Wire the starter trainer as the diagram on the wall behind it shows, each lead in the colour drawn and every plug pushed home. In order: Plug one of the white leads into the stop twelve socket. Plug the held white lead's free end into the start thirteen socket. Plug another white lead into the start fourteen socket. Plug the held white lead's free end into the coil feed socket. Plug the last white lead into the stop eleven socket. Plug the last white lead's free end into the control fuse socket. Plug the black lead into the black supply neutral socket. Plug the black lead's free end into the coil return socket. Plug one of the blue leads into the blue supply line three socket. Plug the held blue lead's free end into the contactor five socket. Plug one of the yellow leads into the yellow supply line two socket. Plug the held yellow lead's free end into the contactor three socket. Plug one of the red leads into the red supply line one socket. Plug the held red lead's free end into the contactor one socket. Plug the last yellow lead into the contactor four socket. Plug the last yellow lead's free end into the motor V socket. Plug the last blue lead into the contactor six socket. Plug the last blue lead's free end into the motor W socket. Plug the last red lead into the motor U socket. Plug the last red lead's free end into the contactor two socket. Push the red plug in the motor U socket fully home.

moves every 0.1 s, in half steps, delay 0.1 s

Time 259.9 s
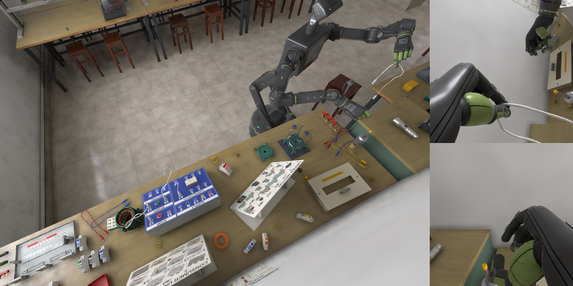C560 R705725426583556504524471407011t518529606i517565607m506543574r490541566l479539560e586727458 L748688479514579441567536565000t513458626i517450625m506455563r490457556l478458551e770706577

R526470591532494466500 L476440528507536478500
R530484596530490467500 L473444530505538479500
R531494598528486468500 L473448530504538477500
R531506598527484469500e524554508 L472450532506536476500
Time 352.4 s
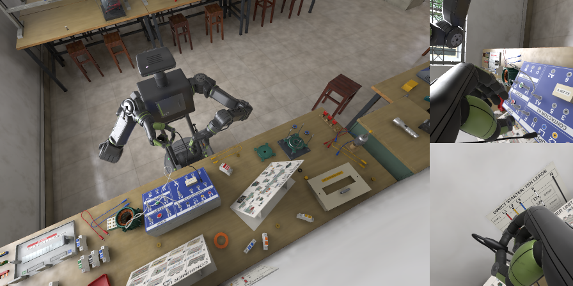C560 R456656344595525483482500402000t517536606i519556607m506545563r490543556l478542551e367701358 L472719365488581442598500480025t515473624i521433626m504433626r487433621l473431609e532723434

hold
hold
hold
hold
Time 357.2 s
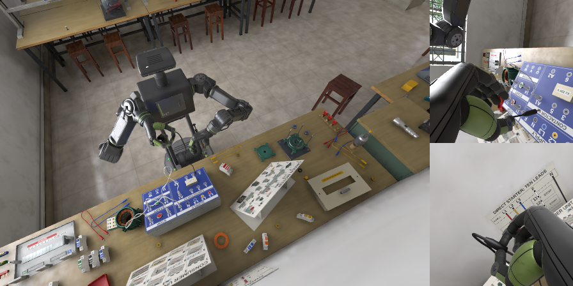C560 R456656344595525483482500402000t517536606i519556607m506545563r490543556l478542551e367701358 L472719365488581442598500480025t515473624i521433626m504433626r487433621l473431609e532723434

hold
hold
hold
hold
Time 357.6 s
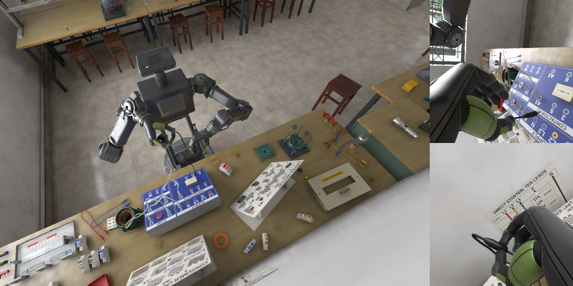C560 R456656344595525483482500402000t517536606i519556607m506545563r490543556l478542551e367701358 L472719365488581442598500480025t515473624i521433626m504433626r487433621l473431609e532723434

hold
hold
hold
hold
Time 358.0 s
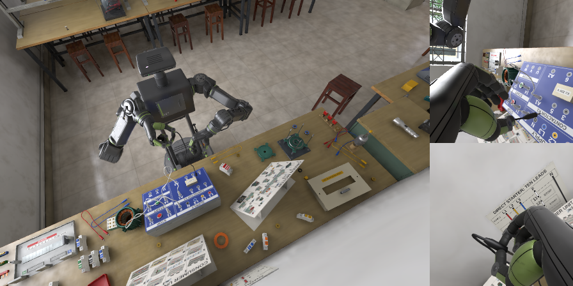C560 R456656344595525483482500402000t517536606i519556607m506545563r490543556l478542551e367701358 L472719365488581442598500480025t515473624i521433626m504433626r487433621l473431609e532723434

hold
L490536480499500503500
L483572460496500506500
L479586450496500506500
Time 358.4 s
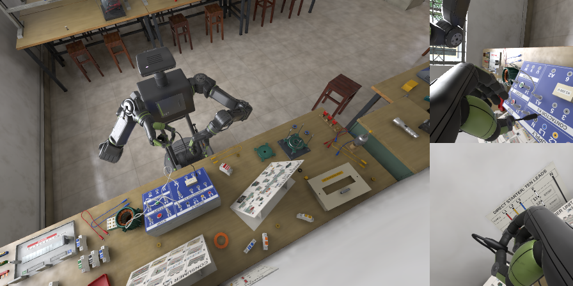C560 R456656344595525483482500402000t517536606i519556607m506545563r490543556l478542551e367701358 L471724362487580442598501480025t515473624i521433626m504433626r487433621l473431609e531729433

L481578450495500504500
L482562453497500503500
L484546459497500503500
L488532462
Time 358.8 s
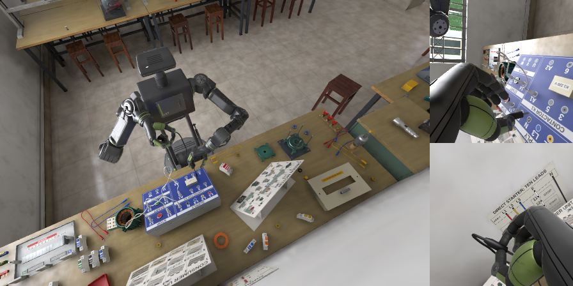C560 R456656344595525483482500402000t517536606i519556607m506545563r490543556l478542551e367701358 L467740351484579440598504480025t515473624i521433626m504433626r487433621l473431609e525736430

L491520465
L494508479
hold
L499498503
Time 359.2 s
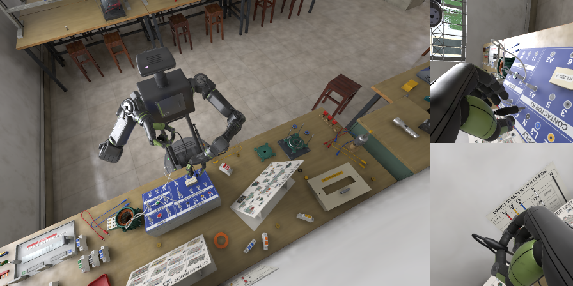C560 R456656344595525483482500402000t517536606i519556607m506545563r490543556l478542551e367701358 L465744344484578440598505480025t515473624i521433626m504433626r487433621l473431609e522737427

hold
hold
hold
L503498497
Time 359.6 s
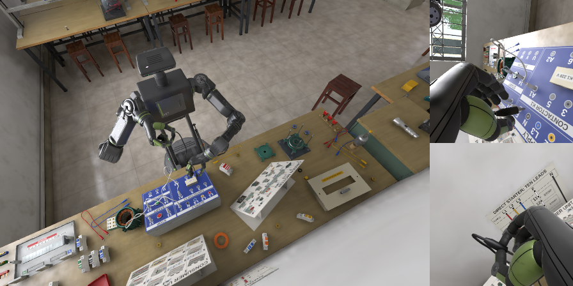C560 R456656344595525483482500402000t517536606i519556607m506545563r490543556l478542551e367701358 L465744344484578440598505480025t515473624i521433626m504433626r487433621l473431609e522737427

L506496493
L504496494
hold
Rt503510495
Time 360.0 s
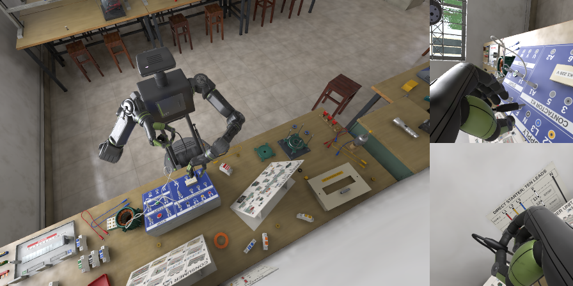C560 R456656344595525483482500402000t517536606i519556607m506545563r490543556l478542551e367701358 L466744343484578440598505480025t515473624i521433626m504433626r487433621l473431609e522737427

hold
hold
hold
hold
